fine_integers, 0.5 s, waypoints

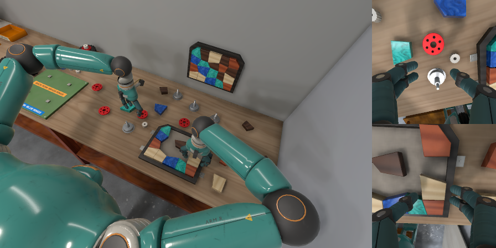R 414 -264 933, 1 1 -100, 10 -100 0, 58, tips 0 -38 146, 12 37 147, -12 37 147. L 502 85 964, 0 -1 -100, -31 -95 1, 58, tips 0 38 145, 12 -37 146, -12 -37 147. Base. Camera 98 -312 1610, 55 18 -81, 41 -91 7
41365,-26447,93327,-31329,-1494,-175,5775,0,-3792,14557,1151,3722,14695,-1151,3664,14661,50152,8545,96434,30880,-4984,30,5821,0,3829,14529,1151,-3704,14638,-1152,-3701,14667,0,0,0

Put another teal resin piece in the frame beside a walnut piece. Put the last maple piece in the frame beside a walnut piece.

39710,-32517,96300,-29114,-11795,-131,6711,0,-4229,14556,1151,4173,14691,-1152,4117,14658,54795,15267,94817,30897,-4988,156,5855,0,3798,14532,1152,-3677,14640,-1152,-3737,14670,5,-6,0
